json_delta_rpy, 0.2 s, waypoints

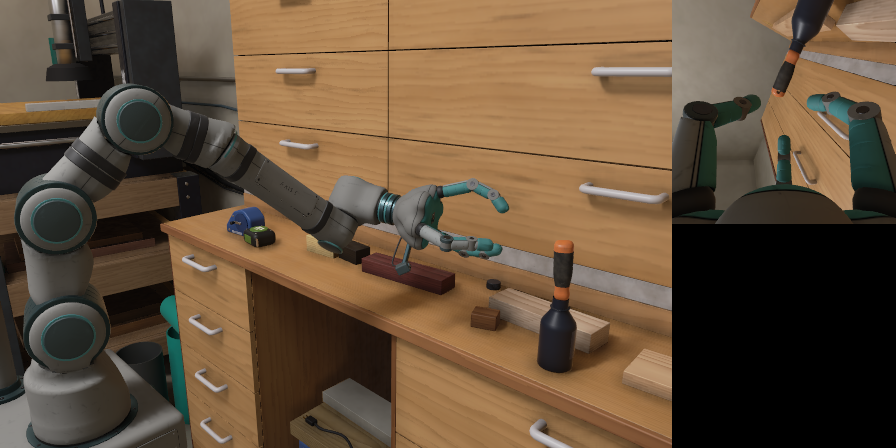R 622 -388 222, 29 -95 -11, 95 28 12, 74, tips 0 -47 179, 41 23 178, -41 24 179. Camera -204 -893 525, 64 71 -29, 73 -68 -2

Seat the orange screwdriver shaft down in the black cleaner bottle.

{"done": true}
